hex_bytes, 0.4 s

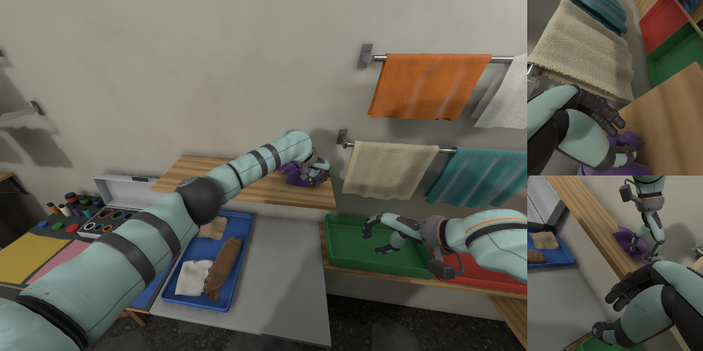R 253 386 265, -22 97 10, -33 -17 93, 24, tips 13 21 104, 18 58 105, 3 58 105. L 182 401 515, 2 98 21, -95 8 -31, 22, tips 13 -22 104, 18 -57 105, 3 -57 105. Base. Head 9 36. Camera 768, 0 59 81, 100 0 0

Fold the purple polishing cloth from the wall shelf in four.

800800800800800800B3180080080080080080080080080080A807862800800800B89800800800800800800800800800800800800800800
